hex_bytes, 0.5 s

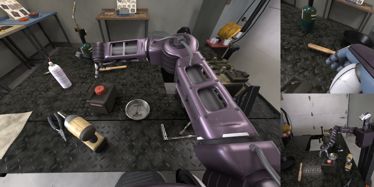R -226 332 454, -42 91 3, -1 -3 100, 75, tips 13 -4 105, 18 83 105, 3 83 105, -10 84 102, -24 83 88. Base. Head -12 49. Camera 558, 0 75 66, 100 0 0

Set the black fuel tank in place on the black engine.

7A55F78858587E0694124800800800800800800800800800800800800800800800800800800800800
